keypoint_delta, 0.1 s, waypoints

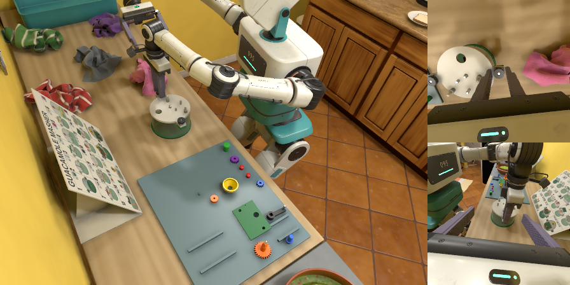R -199 651 1073, 49 43 -76, -84 0 -54, 128. L -170 787 946, 0 100 0, -55 0 84, 36. Base. Camera 893, 4 75 66, 100 -6 0

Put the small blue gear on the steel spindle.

R500499499500502502501502501 L501472499500500499501500499 B500500500
